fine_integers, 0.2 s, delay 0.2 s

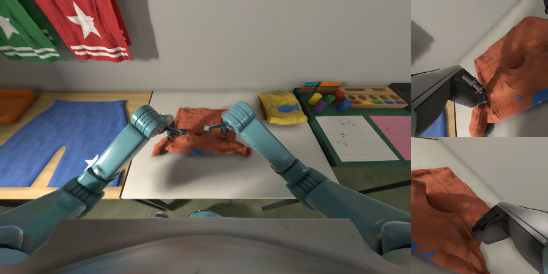R 480 -82 855, -7 0 -100, 100 -7 -7, 0, tips 14 43 123, 22 52 126, 4 50 125. L 464 143 855, -7 0 -100, -99 -7 7, 0, tips 16 -38 125, 22 -51 125, 4 -48 126. Base. Head 0 57. Camera 139 0 1345, 54 0 -84, 0 -100 0
48028,-8237,85548,-22588,-21092,729,0,1431,4274,12344,2223,5154,12551,417,4956,12525,46443,14264,85477,22612,-21052,-801,0,1552,-3790,12518,2176,-5076,12541,426,-4791,12586,0,0,0,-2,10003

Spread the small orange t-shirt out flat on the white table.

48126,-8330,85648,-22587,-21094,728,1517,1431,2574,12444,2323,6654,12751,417,6656,12625,46549,13935,86174,22567,-21194,-708,0,2002,-7477,10652,1917,-2898,11361,511,-3556,11846,-4,-9,0,-30,10005
